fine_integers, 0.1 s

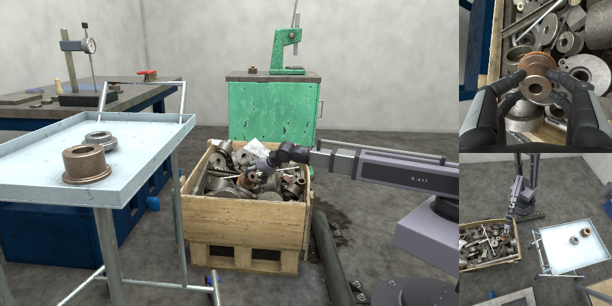R 777 268 262, 71 9 -70, -50 -63 -59, 30, tips 20 -21 145, 18 24 146, -18 27 146, -18 -26 146. Camera -153 1117 868, 74 -57 -36, -61 -79 -1
77708,26826,26185,-23487,10533,-9244,2984,1972,-2136,14536,1842,2448,14611,-1842,2720,14609,-1842,-2567,14629

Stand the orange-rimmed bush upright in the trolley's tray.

77524,26860,29097,-23397,10473,-9410,1516,1839,-108,13633,1942,-1049,12911,-1842,-1002,12937,-1742,1038,12926
